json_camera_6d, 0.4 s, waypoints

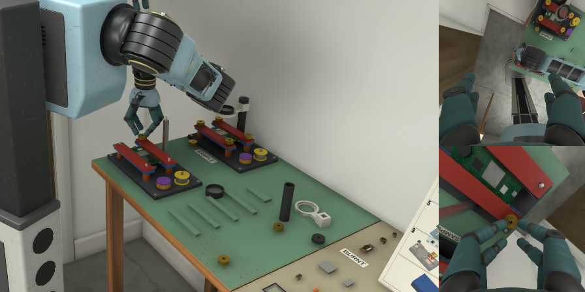R -220 -48 1584, -9 89 45, -98 -17 14, 15, tips 18 -15 129, 19 17 130, -19 16 131, -19 -16 131. L -258 -384 1431, -8 89 45, 86 29 -42, 112, tips 19 66 131, 19 -66 131, -19 -66 131, -19 66 131. Base. Camera 759, 8 -89 -45
{"right": {"position": [-0.220, -0.048, 1.584], "rotation": [-0.203, 0.423, -0.883, -0.975, -0.166, 0.144], "gripper": 0.015, "thumb": [0.018, -0.015, 0.129], "index": [0.019, 0.017, 0.130], "middle": [-0.019, 0.016, 0.131], "ring": [-0.019, -0.016, 0.131]}, "left": {"position": [-0.258, -0.384, 1.431], "rotation": [0.502, -0.350, 0.791, 0.861, 0.289, -0.419], "gripper": 0.112, "thumb": [0.019, 0.066, 0.131], "index": [0.019, -0.066, 0.131], "middle": [-0.019, -0.066, 0.131], "ring": [-0.019, 0.066, 0.131]}, "base": [0.000, 0.000, 0.000]}

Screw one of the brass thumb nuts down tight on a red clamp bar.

{"right": {"position": [-0.218, -0.046, 1.585], "rotation": [-0.216, 0.425, -0.879, -0.973, -0.166, 0.159], "gripper": 0.029, "thumb": [0.019, -0.026, 0.132], "index": [0.019, 0.019, 0.131], "middle": [-0.019, 0.020, 0.131], "ring": [-0.019, -0.020, 0.131]}, "left": {"position": [-0.258, -0.384, 1.431], "rotation": [0.502, -0.350, 0.791, 0.861, 0.290, -0.419], "gripper": 0.112, "thumb": [0.019, 0.066, 0.131], "index": [0.019, -0.066, 0.131], "middle": [-0.019, -0.066, 0.131], "ring": [-0.019, 0.066, 0.131]}, "base": [0.000, 0.000, 0.000]}
